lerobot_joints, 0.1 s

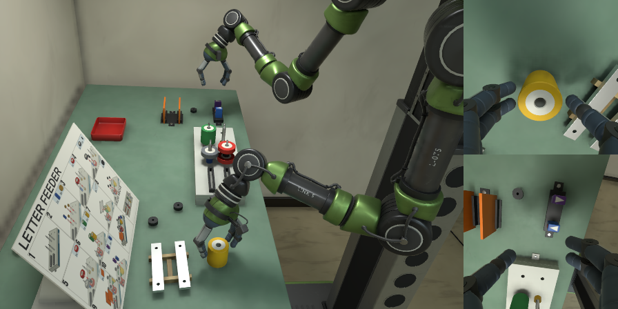R joints 59 20 96 39 -100 119, 402 -622 177, 0 0 -100, -97 -25 0, 62, tips 0 -40 145, 12 39 147, -12 39 147. L joints -28 -10 111 -34 -79 -122, 422 110 53, 0 0 -100, 86 50 0, 63, tips 0 41 146, 12 -39 147, -12 -39 147. Torso joints 681. Base. Camera 513 773 773, -13 -82 -55, -99 9 9
{"right_j1.pos": 58.9, "right_j2.pos": 19.9, "right_j3.pos": 96.4, "right_j4.pos": 38.8, "right_j5.pos": -99.9, "right_j6.pos": 119.1, "right_grip.pos": 49, "right_thumb_x.pos": 0.0, "right_thumb_y.pos": -40.2, "right_thumb_z.pos": 145.5, "right_index_x.pos": 11.5, "right_index_y.pos": 39.1, "right_index_z.pos": 146.7, "right_middle_x.pos": -11.5, "right_middle_y.pos": 39.2, "right_middle_z.pos": 146.7, "left_j1.pos": -27.5, "left_j2.pos": -10.0, "left_j3.pos": 111.2, "left_j4.pos": -33.8, "left_j5.pos": -79.2, "left_j6.pos": -122.3, "left_grip.pos": 50, "left_thumb_x.pos": 0.0, "left_thumb_y.pos": 40.7, "left_thumb_z.pos": 145.7, "left_index_x.pos": 11.5, "left_index_y.pos": -39.3, "left_index_z.pos": 146.7, "left_middle_x.pos": -11.5, "left_middle_y.pos": -39.3, "left_middle_z.pos": 146.6, "t1.pos": 680.8, "forward.pos": 0.0, "left.pos": 0.0, "turn_left.pos": 0.0}

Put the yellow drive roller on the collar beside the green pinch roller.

{"right_j1.pos": 58.9, "right_j2.pos": 19.9, "right_j3.pos": 96.4, "right_j4.pos": 38.8, "right_j5.pos": -99.9, "right_j6.pos": 119.1, "right_grip.pos": 50, "right_thumb_x.pos": 0.0, "right_thumb_y.pos": -40.5, "right_thumb_z.pos": 145.5, "right_index_x.pos": 11.5, "right_index_y.pos": 39.5, "right_index_z.pos": 146.8, "right_middle_x.pos": -11.5, "right_middle_y.pos": 39.6, "right_middle_z.pos": 146.7, "left_j1.pos": -27.5, "left_j2.pos": -10.1, "left_j3.pos": 108.5, "left_j4.pos": -34.1, "left_j5.pos": -76.7, "left_j6.pos": -120.6, "left_grip.pos": 43, "left_thumb_x.pos": 0.0, "left_thumb_y.pos": 35.6, "left_thumb_z.pos": 145.7, "left_index_x.pos": 11.5, "left_index_y.pos": -34.3, "left_index_z.pos": 146.7, "left_middle_x.pos": -11.5, "left_middle_y.pos": -34.2, "left_middle_z.pos": 146.6, "t1.pos": 680.8, "forward.pos": 0.0, "left.pos": 0.1, "turn_left.pos": 0.0}
